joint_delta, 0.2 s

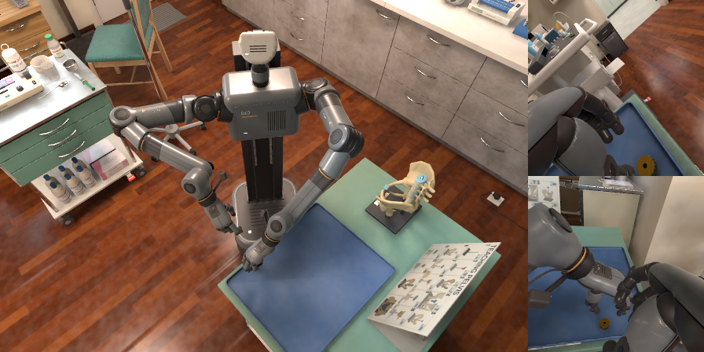R joints 45 96 -52 141 72 -38 69, 483 -146 225, -12 45 -89, 99 15 -6, 28, tips 17 16 108, 27 77 109, 6 43 74, -13 40 67. L joints 102 30 -126 92 40 -7 77, 580 -97 83, 4 -3 -100, -54 84 -4, 38, tips 17 -20 124, 26 -74 125, 6 -74 125, -13 -40 67. Torso joints 662. Base. Camera 1100 -79 1389, -57 4 -82, 11 99 -3

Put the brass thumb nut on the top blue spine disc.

R499502500500502502498499t500500500i500500500m500500500r500500500 L498501503500497496501499t500501500i500500500r500500500 B500500500
